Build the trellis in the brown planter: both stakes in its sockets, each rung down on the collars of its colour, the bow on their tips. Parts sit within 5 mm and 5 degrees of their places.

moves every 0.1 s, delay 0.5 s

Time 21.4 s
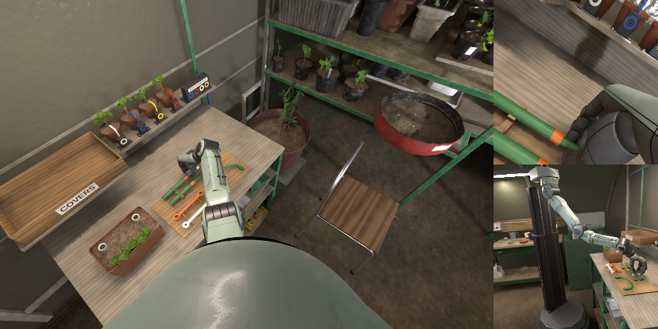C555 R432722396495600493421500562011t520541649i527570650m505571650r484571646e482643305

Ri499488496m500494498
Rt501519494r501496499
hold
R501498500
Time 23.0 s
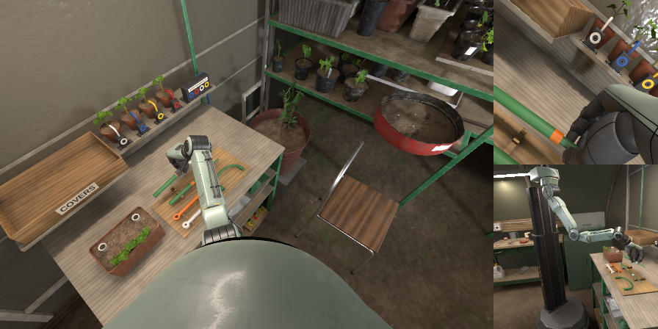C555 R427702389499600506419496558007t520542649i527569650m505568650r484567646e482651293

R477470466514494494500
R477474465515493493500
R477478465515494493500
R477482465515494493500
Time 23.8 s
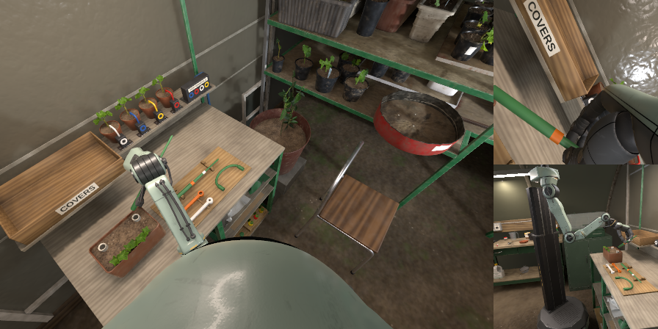C555 R410672364512589545410491542007t520542649i527569650m505568650r484567646e479660270

R477494465515494493500
R478496466515494493500
R478496466515493493500
R478497466515493494500
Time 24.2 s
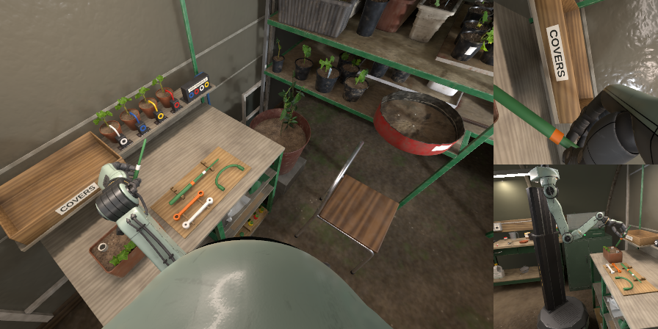C555 R401665350516574565406492532007t520542649i527569650m505568650r484567646e480662260

R479497467515494494500
R479498467515494493500
R478497467515494493500
R478497467515494493500
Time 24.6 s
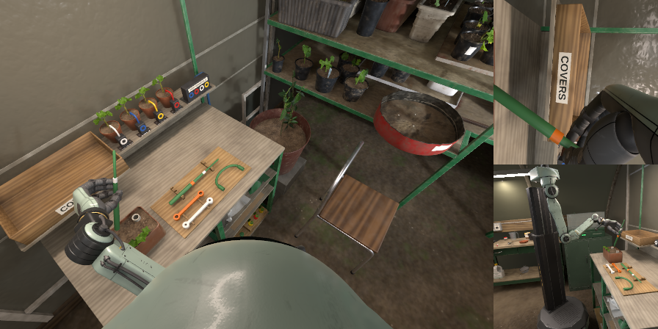C555 R391661336516555582402496522007t520542649i527569650m505568650r484567646e481664252

R480498468514494494500
R483501472512495495500
R486505478510496496500
R492509488506497497500
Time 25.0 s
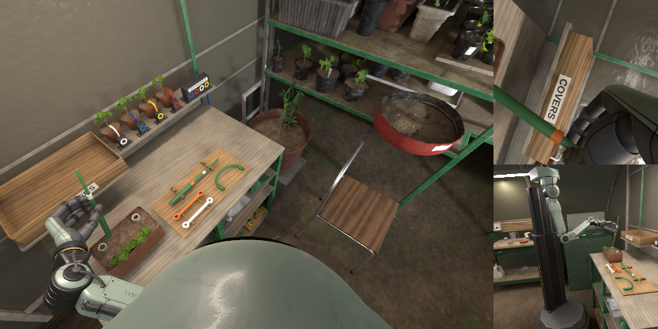C555 R381659321512533594401502512007t520542649i527569650m505568650r484567646e483664247

R497512497
R500509500t499519493m501496498r500497499
hold
hold
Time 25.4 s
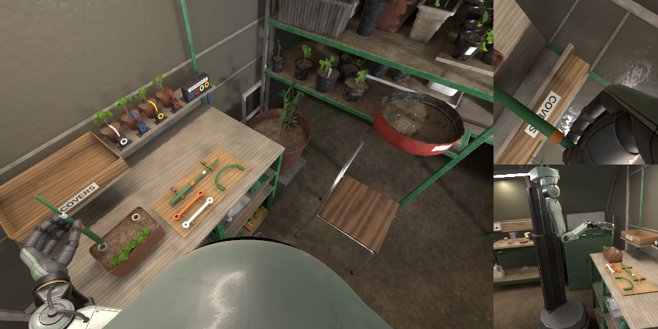C555 R372658308507512599401509506007t520542649i527569650m505568650r484567646e482664245

hold
hold
Rt501518494
Ri500492497
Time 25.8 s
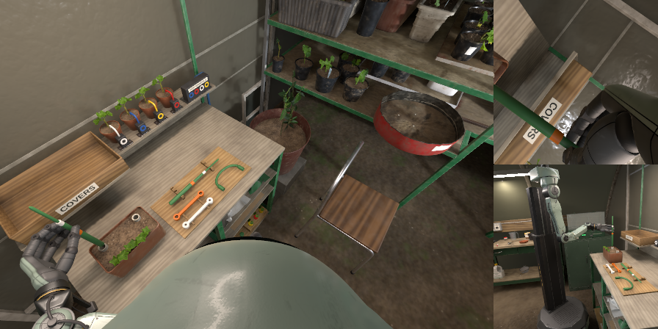C555 R371662306505509599401511504007t520542649i527569650m505568650r484567646e482664244

hold
Rt500518494
Rt499518494
Rt498518494
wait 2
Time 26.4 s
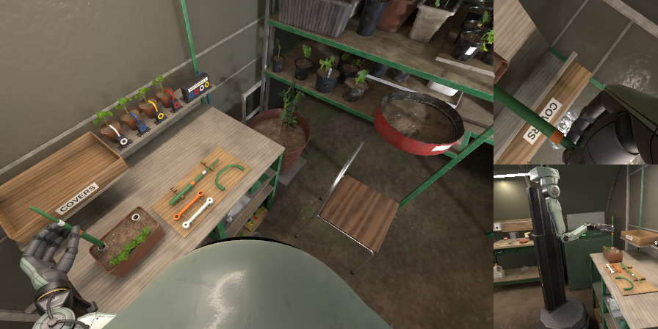C555 R371662306505509599401511504007t520543649i527569650m505568650r484567646e482664244

hold
R500504500499500500500
R500508500
R500509500499500499500
R500508500
R500508500
R501509500
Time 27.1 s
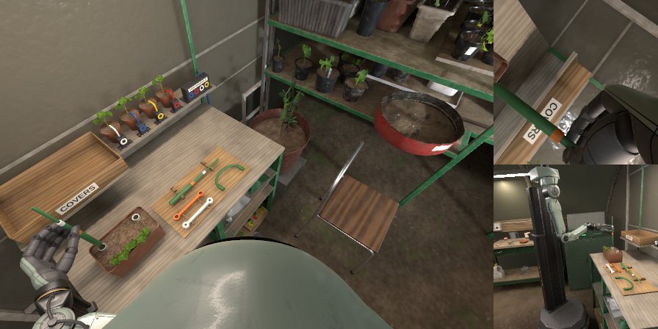C555 R371662306505509599401511504007t521543649i527571650m505569650r484566645e482664244

R501511500
R500514500
R500517500
R500518500
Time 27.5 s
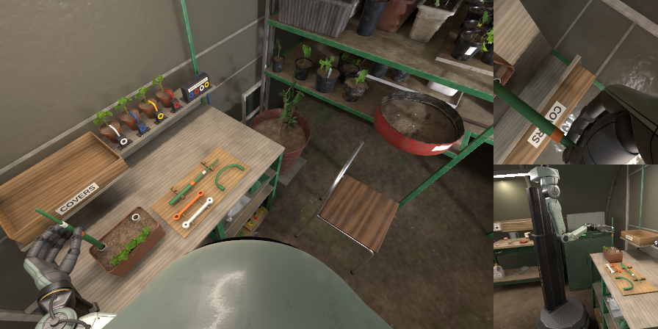C555 R371665306505510599401512504007t521543649i527571650m505569650r484566645e482664244

R500518500
R500517500
R500516500
R500514500
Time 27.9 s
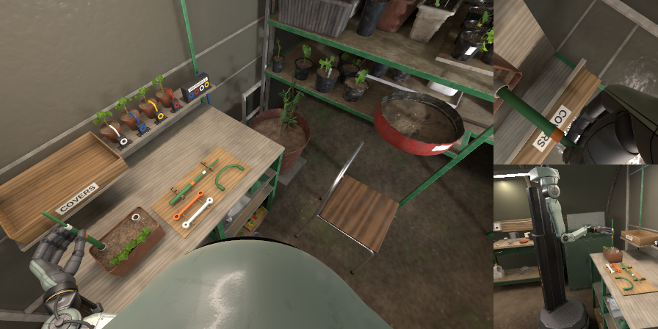C555 R371670306505510599401512504007t521543649i527571650m505569650r484567645e483664244

R500510500
R500507500
R500505500
R500503500
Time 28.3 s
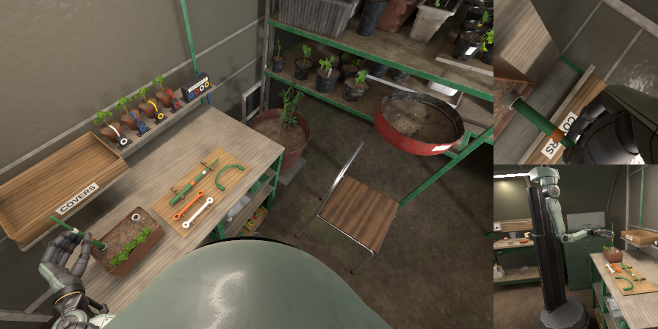C555 R371678306505510599401512504007t521543649i527571650m505569650r484567645e483664244

hold
hold
Rt501509498i500495499m500498499r500499500
Rt501500500i500499500m500499500r500499500
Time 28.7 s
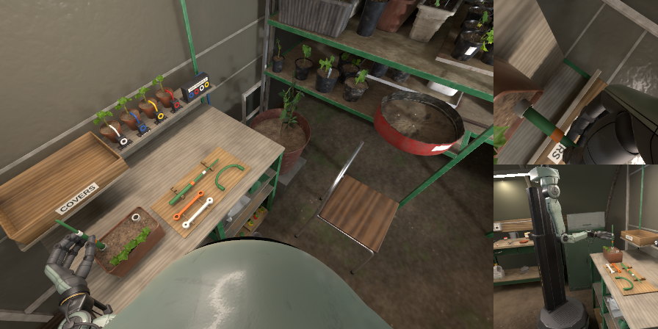C555 R371683306505510599401512504007t521543649i527571650m505569650r484567645e483664244

Rt500499500i500501500m500501500r500501500
hold
Rt500500499i500501500m500502500r500502500
Ri500501500r500502500
Rt500496500i500505500m500505500r500505500
Rt499491500i500509499m500508500r500510500
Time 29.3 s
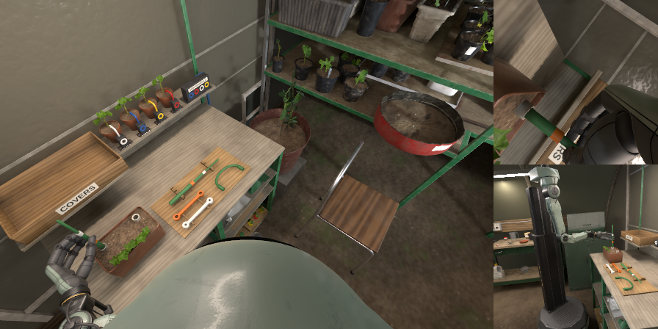C555 R371684306505510599401511504009t521542649i527571651m505569650r484567646e483664244

Rt499493500i500506499r500510500
hold
hold
Ri500499500
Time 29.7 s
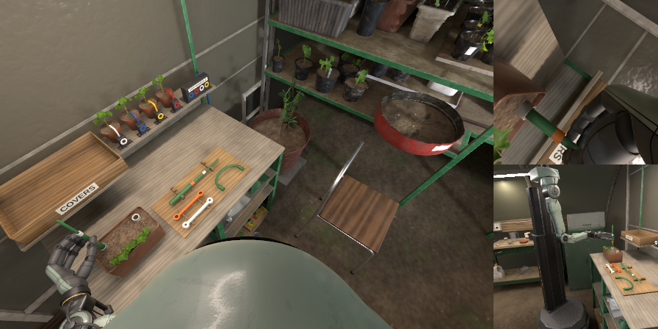C555 R371684306505510599401512504012t520541648i527573651m505571650r484569646e483664244

R500499496
R500497489
R503495482499501501500
R509492477496502502500
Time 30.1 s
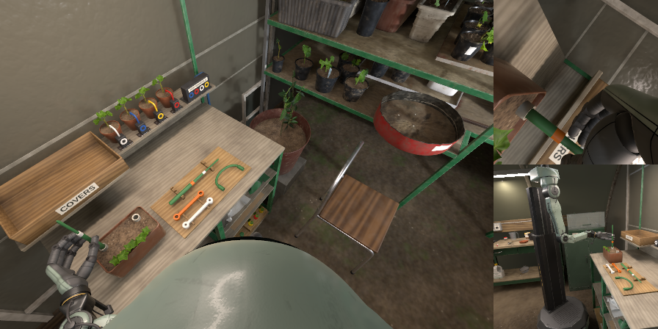C555 R371684306505510599401512504027t520534648i527579650m505579650r484579646e483664244

R520491485492503503500
R534492504488505505500
R543494518486506507500
R544495522485506507500
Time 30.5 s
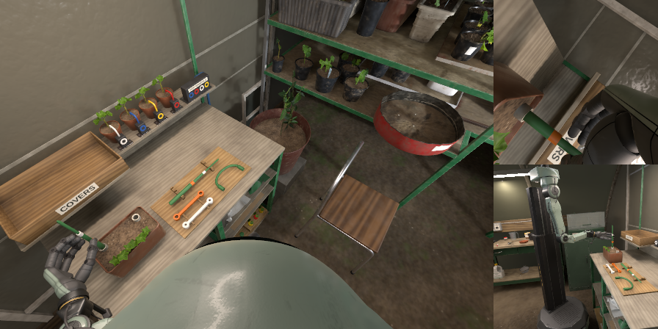C555 R371683303505511599401511504026t519533648i527579650m505579650r484579646e483664244

R541498524485507506500
R536501527485507506500
R532503530485507507500
R529505533485507507500
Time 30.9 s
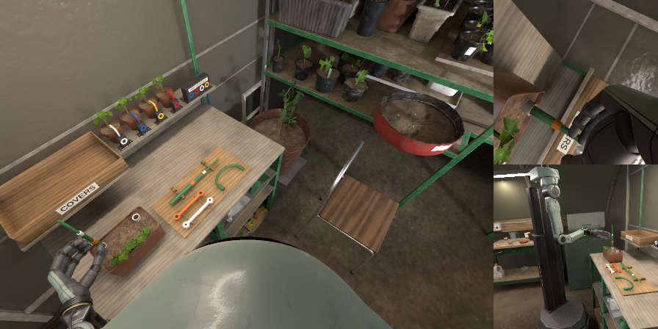C555 R382681300509525596401506508026t519533648i527579650m505579650r484579646e491665244

R527508535486506506500
R524509535487506506500
R522509535487506506500
R520510535486506506500
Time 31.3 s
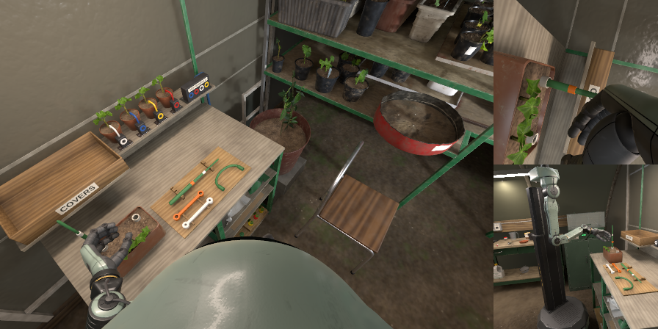C555 R400681311514548586401499517026t519533648i527579650m505579650r484579646e504665243

R519511536486506506500
R519513538486506506500
R519514540486506506500
R519515541486506507500
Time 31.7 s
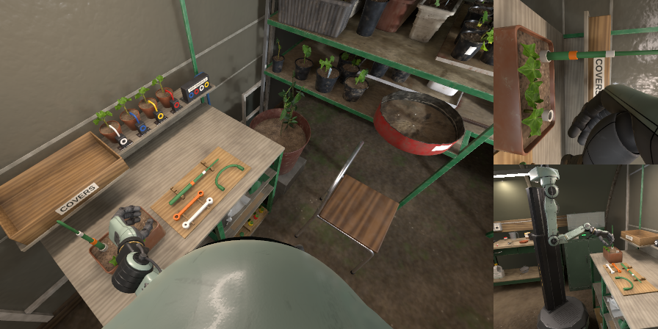C555 R411686325516568572404494527026t519533648i527579650m505579650r484579646e506665240

R519515542485506507500
R519516543485506506500
R518516544485506506500
R518516544485507507500
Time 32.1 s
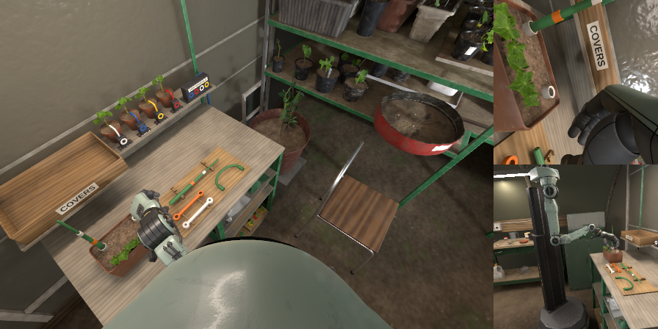C555 R420692341514583554407492537026t519533648i527579650m505579650r484579646e500665242

R519516544485507507500
R519516542486506506500
R518516541486506506500
R515514536488505505500
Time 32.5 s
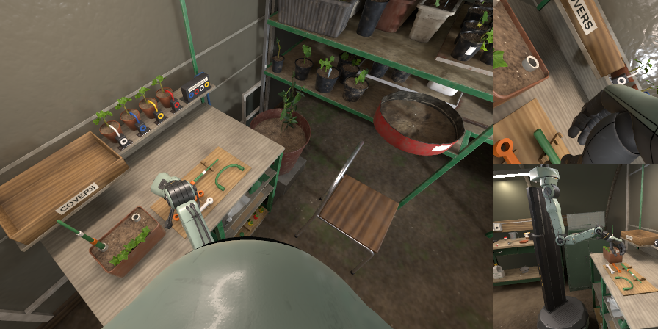C555 R428699359509594532412493546026t519533648i527579650m505579650r484579646e492665255

R513512530490504504500
R510509522493504503500
R507505515496503502500
R504503507498501501500
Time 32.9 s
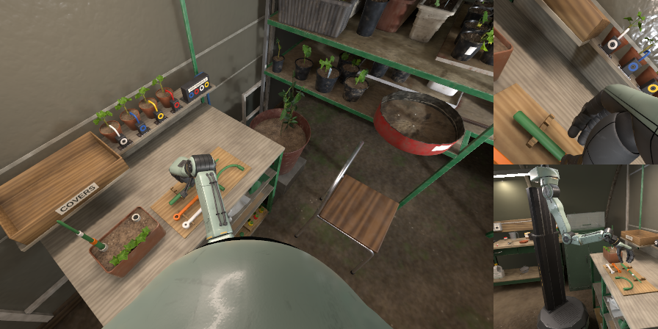C555 R435707377501600509417496556026t519533648i527579650m505579650r484579646e488660275

hold
R500500500
hold
R499501500
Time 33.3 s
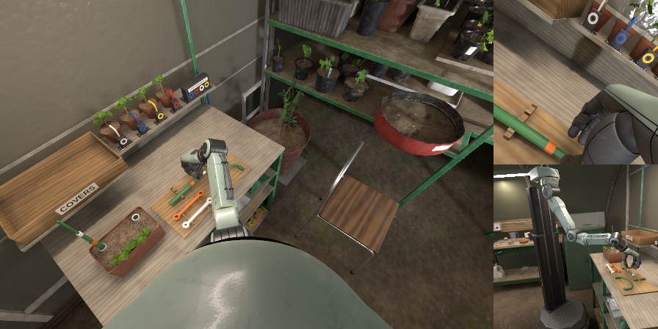C555 R440712388495600494421500561026t519533648i527579650m505579650r484579646e488652292

R499507499
R498514498500501501500
R498518499
R500518500
R500514500
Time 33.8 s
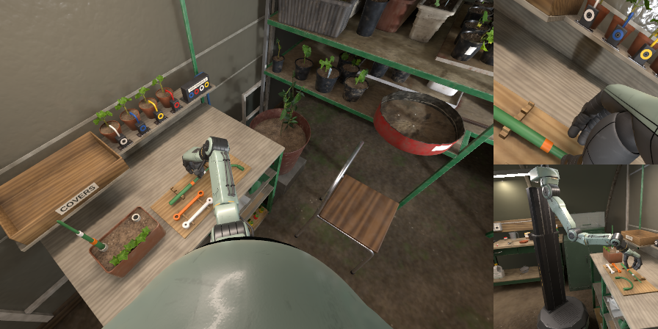C555 R441712390495600493421500561026t519533648i527579650m505579650r484579646e488651295

R500510500
R500505500
hold
hold
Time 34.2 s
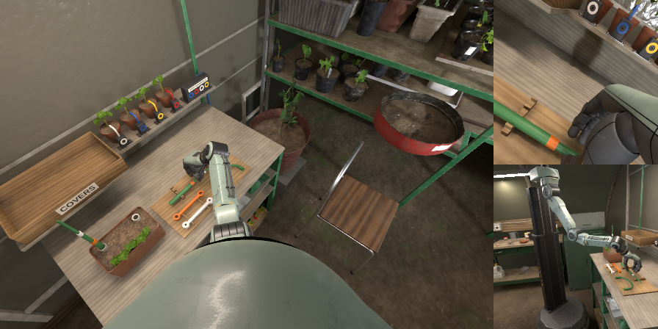C555 R440719390494600493422500562026t519533648i527579650m505579650r484579646e488651295

Rt500501500i500499500m500498500r500498500
Rt500504500i500496500m500495500r500494500
Rm500495500
Rt500504500i500496500m500494500r500494500
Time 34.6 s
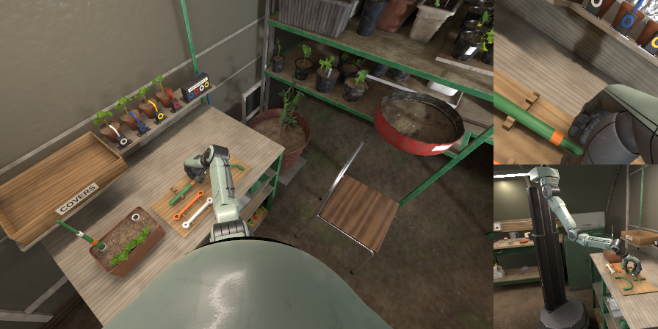C555 R440722389494600493422500562026t519533648i527579650m505579650r484579646e487650296

Rt500503500i500496500m500494500r500494500
Rt500503500i500496500m500494500r500494500
Rt500503500i500495500m500494499r500494500
Rt500504500i500495500m500499499r500499500
Rt500499500i500495500
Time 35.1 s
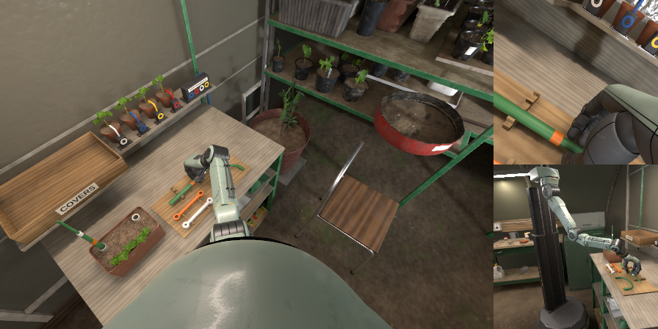C555 R440722389494600493422500562019t520537648i527575650m505574650r484574646e487650296

Ri500495500
Rt500506498i500497499m500497499r500497499
Rt501514496i499493497m500495498
Rt502521494i499490495m500493498r501496498
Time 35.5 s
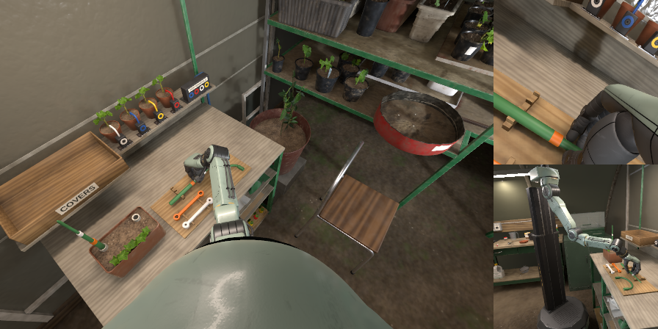C555 R440722390494600493422499562011t520539649i527570650m505569650r483569646e488650296

Rt502519494
hold
hold
R500489500m501494497r500497499
R499478499501500499500
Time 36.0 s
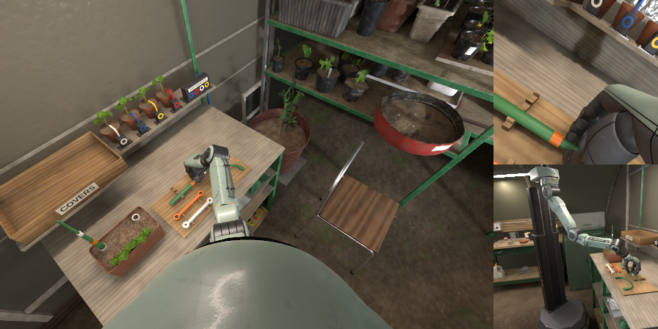C555 R440722389494600493422500562009t520541648i527568650m505568649r483568646e488650296

R495471494505499498500
R490468487507498496500
R486465483509497494500
R484464481512496493500
R482464479513495493500
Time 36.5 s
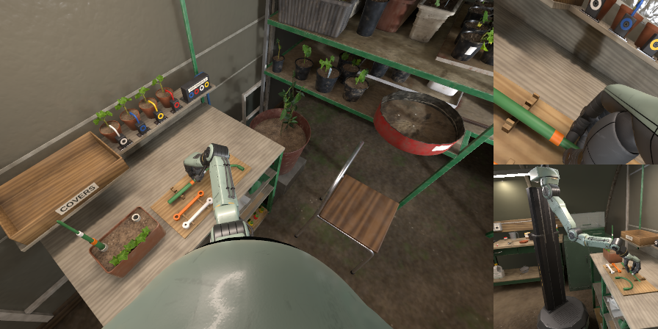C555 R440719389494600493422499562008t520542648i527568650m505568649r484567645e488651295

R481461478514495492500
R480458476515495491500
R479459475515495491500
R479462475516495492500
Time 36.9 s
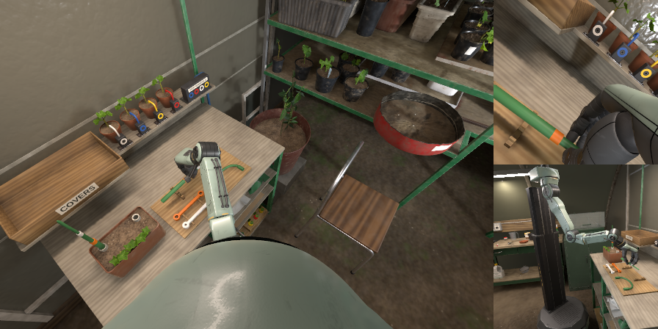C555 R436705385501600506419497559007t521542648i527569650m506567649r484567645e486655287

R479465476516495492500t500517494i500489496
R479468476515495491500
R480471476515495491500
R480476476515495491500
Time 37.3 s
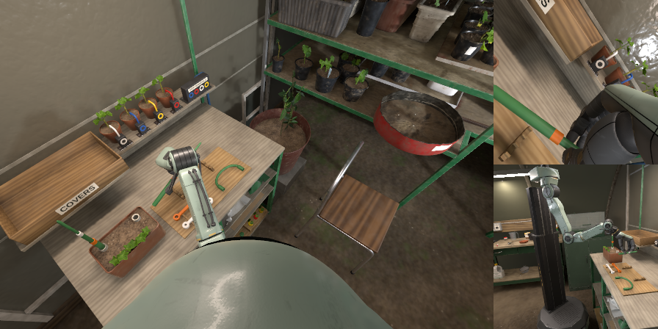C555 R428687375512595529415495552007t521542648i527569650m506567649r484567645e484660275

R480480476516495491500
R480483476516495491500
R480486476515495492500
R481491476515495492500
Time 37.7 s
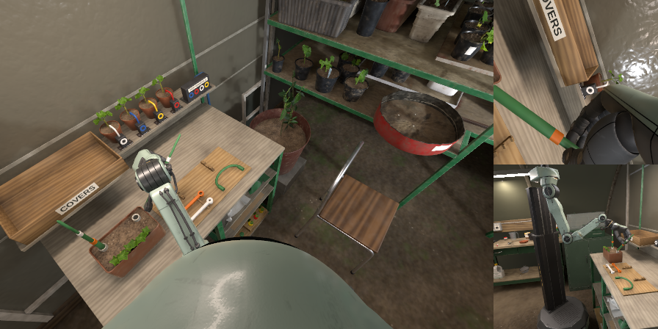C555 R419671366521583552410495544007t521542648i527569650m506567649r484567645e482662266

R481494477516495491500
R481497477516495491500
R481499477516495492500
R481501477516495492500
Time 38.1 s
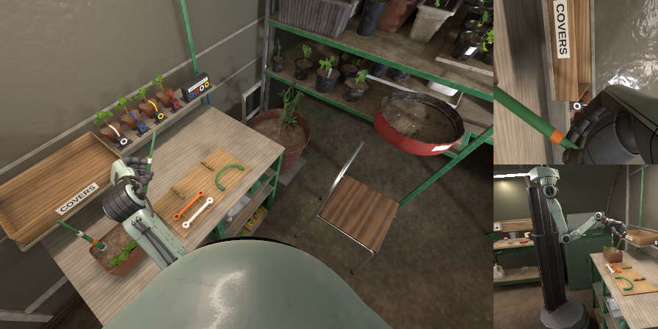C555 R411662356526565572407497536007t521542648i527569650m506567649r484567645e482663258

R481501477516494491500
R482501478515495491500t499517494
R485504482512496493500
R489507487509497495500
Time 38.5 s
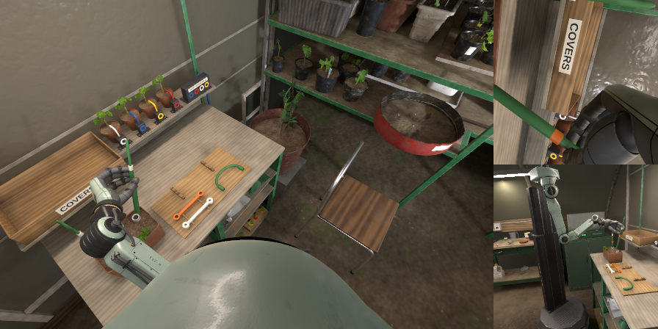C555 R402658346527542587404501529007t521542648i527569650m506567649r484567645e484664252

R494512493505498497500
R498513498502499499500
R500508500
hold
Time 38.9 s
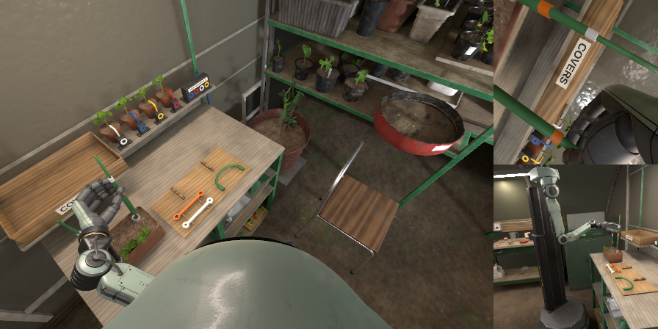C555 R394657337524517596403508523007t520542648i527568650m506567649r484567645e487665248

R501500500
hold
hold
Rt501517494m500494497r500500501
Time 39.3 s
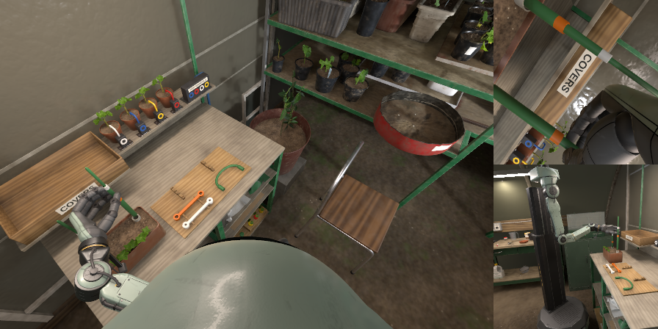C555 R392662334522509597403510521007t520542648i527568650m506567649r484567645e488665247

Ri500492497
Rt500517494r500499500
Rr500499499
Rt499517494
Rt498517494
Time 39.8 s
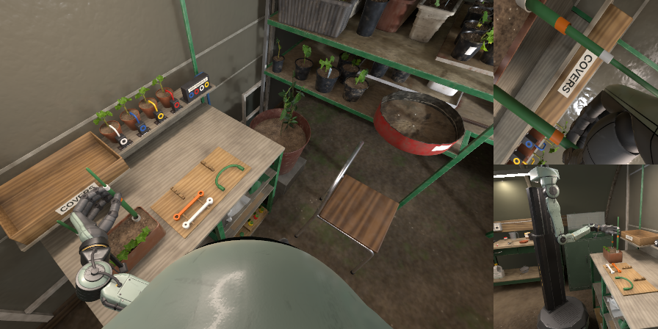C555 R392662334522509597403510521007t520542648i527568650m506567649r484567645e489665247

hold
hold
hold
R500504500500500501500
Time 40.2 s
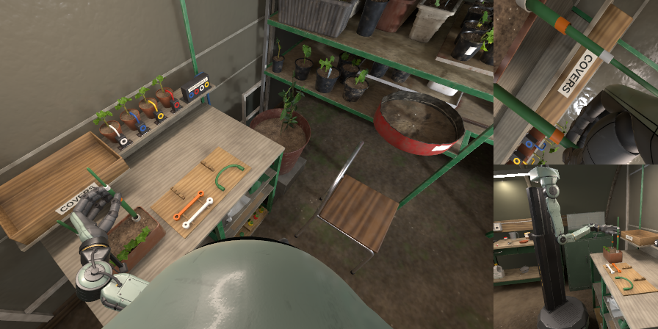C555 R392662334522509597403510521007t521542648i528569650m505568649r484567645e489665247

R500507499500500502500
R500508499500500502500
R500508499
R500509500
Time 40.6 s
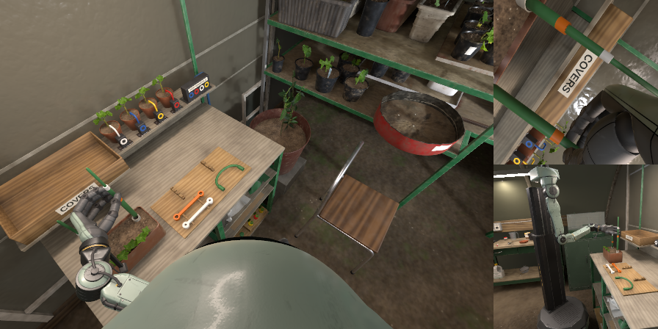C555 R392662334522509597403510521007t520542648i528569650m505568649r484567645e489665247

R500509500
R500511500
R500514500
R500516500
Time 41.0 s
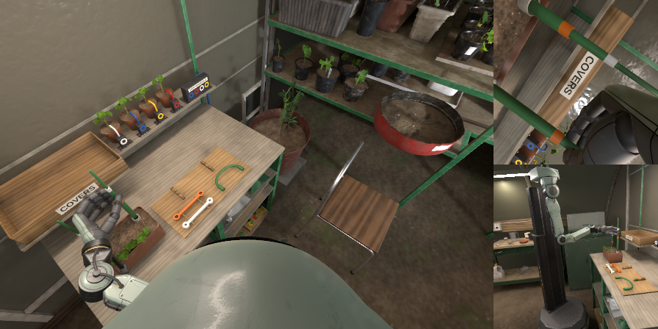C555 R392665334522510597403508521007t520542648i528569650m505568649r484567645e489665246

R500517500
R500518500
R500518500
R500516500
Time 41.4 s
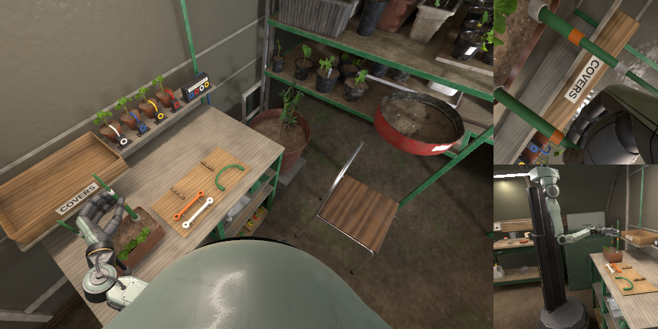C555 R392670334522510597403508521007t520542648i528569650m505568649r484567645e490665246

R500514500
R500510500
R500507500
R500505500
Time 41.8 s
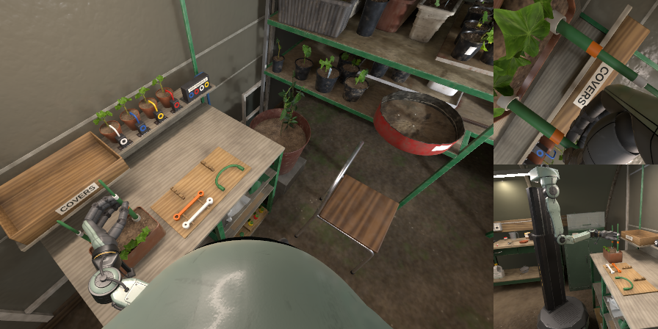C555 R392678334522510597403508521007t520542648i528569650m505568649r484567645e490665246

R500503500
hold
hold
Rt501508498i500496499m500497499
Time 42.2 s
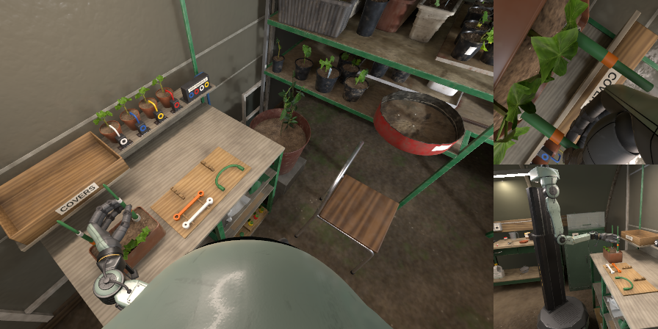C555 R392683334522510597403508521007t520542648i528569650m505568649r484567645e490665246

Rt501500500i500499500m500499500r500499500
Rt500499500i500501500m500501500r500501500
hold
Rt500500499i500501500m500501500r500502500
Ri500501500m500502500r500502500
Rt500496500i500506500m500506500r500506500
Rt500492501i500508500m500509500r500510500
Rt500493501r500509500
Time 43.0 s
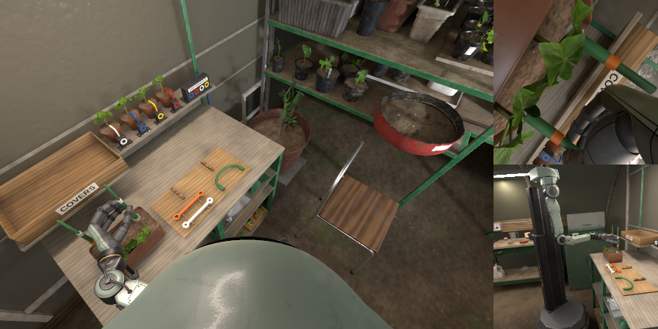C555 R392684334522510597403508521011t520540648i528570650m505569650r484567645e490665246

Rt500497501
Ri499501500
hold
R499499496
R498497488
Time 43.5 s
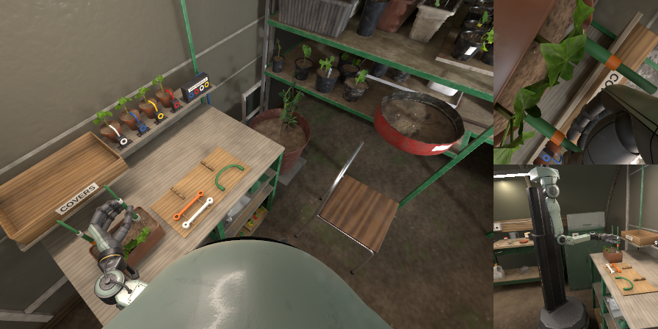C555 R392684334522510597403508521019t520537648i528575650m505574650r484574645e490665246

R499496480499500501500
R502495475496501502500
R510495480491502504500
R522499493487503506500
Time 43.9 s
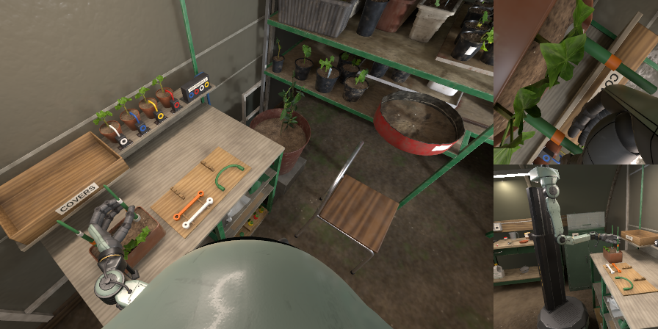C555 R392684334522510597403508521026t520533649i527579650m505579650r484579645e490665246

R529502504484503508500
R530504509483503509500
R527506510484504508500
R524508512484504508500
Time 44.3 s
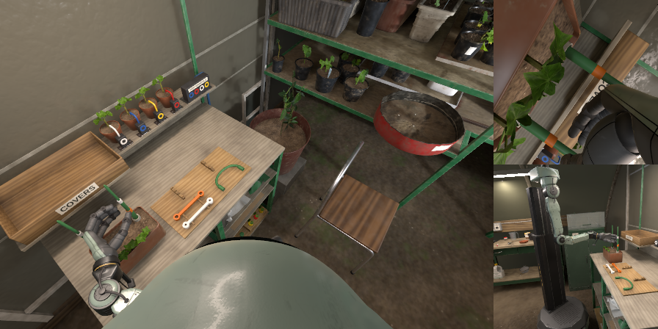C555 R392683326522513597403507521026t520534649i527579650m505579650r484579645e492665245

R521510514484503508500
R520511515484503508500
R519512516483503508500
R518513518483504509500
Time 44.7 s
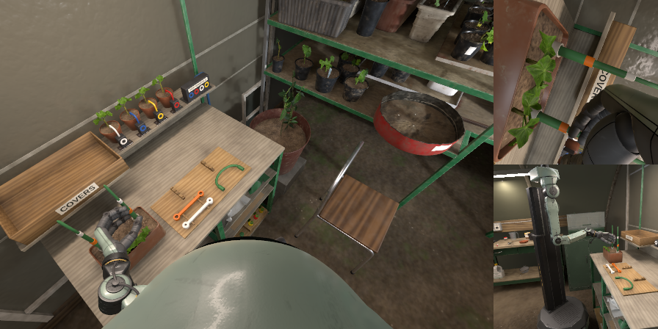C555 R402684325523537590403501524026t520534649i527579650m505579650r484579645e501665243

R517514519484504509500
R517515519484503508500
R516515519484503508500
R516516519483503508500
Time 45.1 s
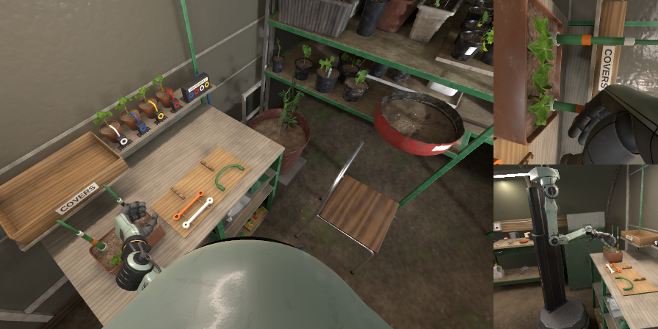C555 R412690331521561577405496529026t520534649i527579650m505579650r484579645e505665240

R516517520483503508500
R516517521484504508500
R515517521484504508500
R515517520483503508500
